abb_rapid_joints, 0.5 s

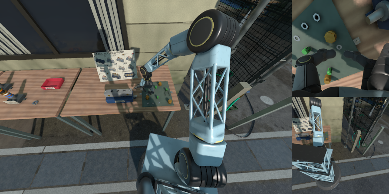R joints -12 41 28 108 -29 39 -15, 590 349 866, -1 0 -100, 31 95 0, 20, tips 0 -24 157, 30 125 157, 0 19 159, -30 121 160. Torso joints 485. Base. Camera 10 220 1626, 56 13 -82, 23 -97 0
MoveAbsJ [-11.6,40.8,28.2,107.7,-28.8,39.1,-14.8], vmax, fine, tool0;
g_MoveTo 20.3;
Set_thumb [0.0,-24.5,157.3];
Set_index [30.3,125.0,156.7];
Set_middle [0.0,19.1,159.1];
Set_ring [-30.3,121.4,159.9];
Set_torso [485.2];
Set_base [0.0,0.0,0.0];

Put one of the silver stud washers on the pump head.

MoveAbsJ [-11.8,42.1,27.7,107.9,-30.1,37.9,-13.9], vmax, fine, tool0;
g_MoveTo 21.4;
Set_thumb [0.0,-23.6,158.1];
Set_index [30.3,124.3,156.4];
Set_middle [0.0,21.1,160.7];
Set_ring [-30.3,123.6,157.6];
